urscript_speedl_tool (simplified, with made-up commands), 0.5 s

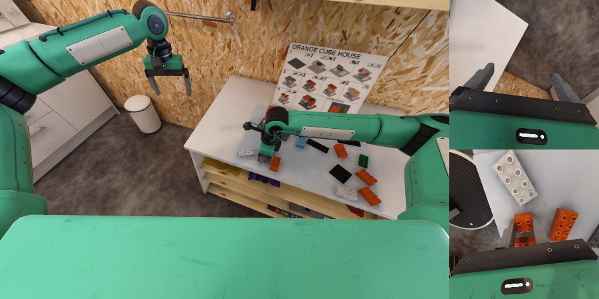R 162 546 339, 0 100 0, 32 0 95, 31. L -192 339 496, 0 100 0, -100 0 1, 110. Base. Camera 574, 0 82 57, 100 0 0

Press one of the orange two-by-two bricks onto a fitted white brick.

right: speedl(in_tool([0.001, 0.021, -0.059, 0.00, 0.00, 0.03]), a=5)
right: rq_move(207)
left: speedl(in_tool([0.000, 0.000, 0.000, 0.00, 0.00, 0.00]), a=5)
left: rq_move(0)
set_base([0.000, 0.000, 0.000])
